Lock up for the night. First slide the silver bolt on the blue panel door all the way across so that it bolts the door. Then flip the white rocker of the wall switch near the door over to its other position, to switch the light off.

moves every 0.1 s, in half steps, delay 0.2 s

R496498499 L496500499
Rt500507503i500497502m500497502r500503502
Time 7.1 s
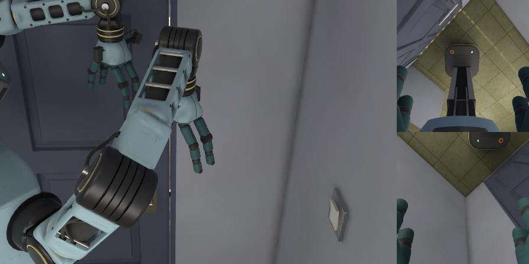C532 R493643462499600501424499565112t519434631i519566631m481566631r481434631e473613392 L452643521500600500576500435112t519566631i519434631m481434631r481566631e378608519

Rt500532509i500484506m500484506r500516506
Rt500560506i500465509m500465509r500535509
Rt500578492i500457507m500457507r500543507
Rt500570477i500460503m500460503r500540503
Rt500543479
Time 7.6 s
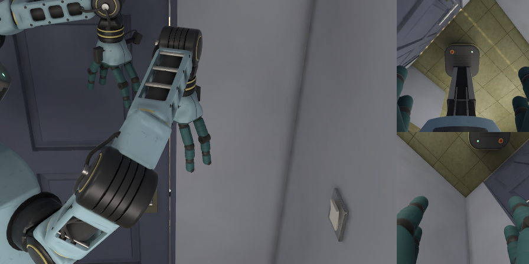C532 R493643462499600500424499565049t519479640i519544639m481544639r481456639e473613392 L452643521500600500576500435112t519566631i519434631m481434631r481566631e378608519

Rt500514491i500493500m500494500r500506500
Rt499510493i500487499m500500499r500500499
Rt494502497i500482494m500499495r500501495
Rt489492500i500483482m500496482r500504482
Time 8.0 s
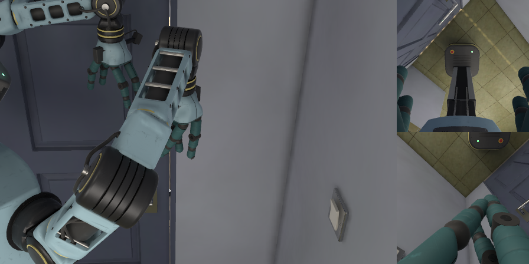C532 R493643462499600500424499565000t519520629i519531641m481516640r481484640e473613392 L452643521500600500576500435112t519566631i519434631m481434631r481566631e378608519

Rt485482502i500482470m500494470r500506470
Rt488483502i500489470m500500471r500500471
Rt495490501i500496481
Rt497495500i500499489
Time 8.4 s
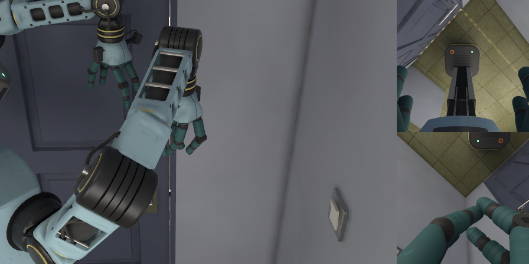C532 R493643462499600500424499565000t505507631i519515623m481509620r481491620e473613392 L452643521500600500576500435112t519566631i519434631m481434631r481566631e378608519

Rt499499500i500501495m500501496r500499496
hold
Rt499501500i500500498m500500499r500500499 Lt500493503i500504502m500504502r500496502
Lt500467509i500512505m500512505r500488505
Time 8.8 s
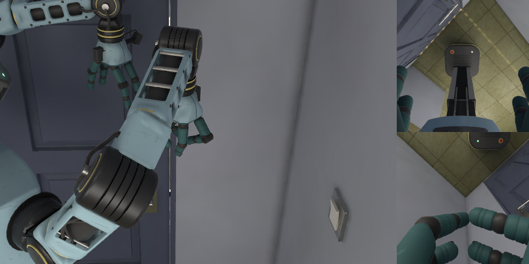C532 R493643462499600500424499565000t502500632i519513608m481512606r481488606e473613392 L452643521500600500576500435112t519566631i519434631m481434631r481566631e378608519

Rt499500501i500499499 Lt500440506i500540509m500540509r500460509
Lt500422492i500547507m500547507r500453507
Lt500430477i500542503m500542503r500458503
Lt500459480i500526499m500526499r500474499
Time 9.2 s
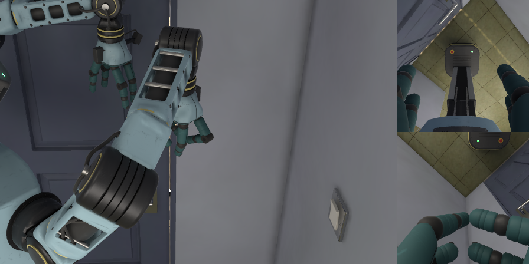C532 R493643462499600500424499565000t501500632i519513606m481512606r481488606e473613392 L452643521500600500576500435048t519521640i519456639m481456639r481544639e378608519

Lt500482488i500508500m500505500r500495500
Lt499487490i500515499m500501500r500499500
Lt495496495i500519494m500501495r500499495
Lt489510501i500517482m500503483r500497482
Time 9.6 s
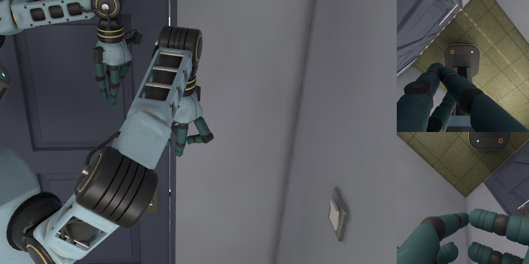C532 R493643462499600500424499565000t501500633i519513606m481512606r481488606e473613392 L452643521500600500576500435000t519481629i519470641m481486640r481514640e378608519

Lt487515502i500517469m500504470r500496470
Lt489511500i500509469m500499471r500501471
Lt495508500i500505480r500503481
Lt496506500i500501489m500496491
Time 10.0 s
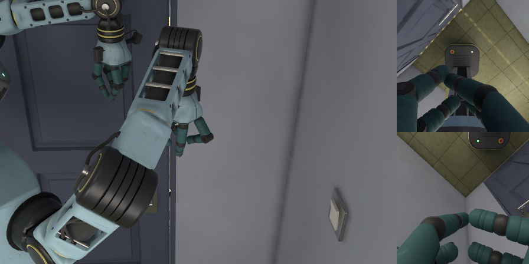C532 R493643462499600500424499565000t501500633i519513606m481512606r481488606e473613392 L452643521500600500576500435000t507493631i519485623m481491620r481509620e378608519

Lt497505501i500499495m500498496r500502496
Li500499497
L495508505505498495500t499501501
L497520511513494488500t499498500i500500499e475496515
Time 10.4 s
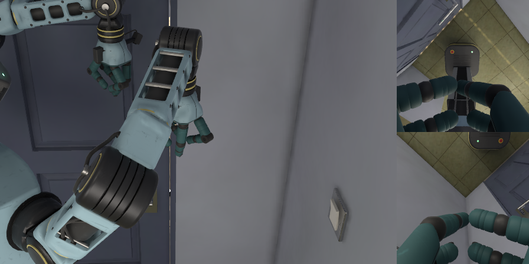C532 R493643462499600500424499565000t501500633i519513606m481512606r481488606e473613392 L452643521500600500576500435000t502500631i519487607m481488606r481512606e378608519

L497536519522492480500t499499500e458492523
L498546525528488474500i500501499e452494529
L499552529532488471500e449494528
L501554529533486469500e453496525
